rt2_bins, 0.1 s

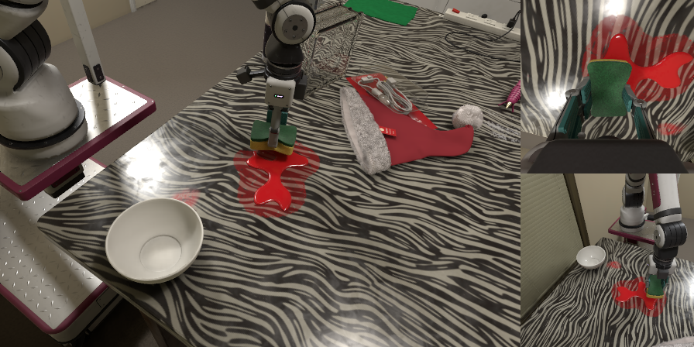R 733 270 61, 0 1 -100, 40 -92 -1, 48. Camera 968 -235 547, -30 59 -75, 84 53 8

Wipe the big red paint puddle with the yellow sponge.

0 136 129 122 128 128 128 156
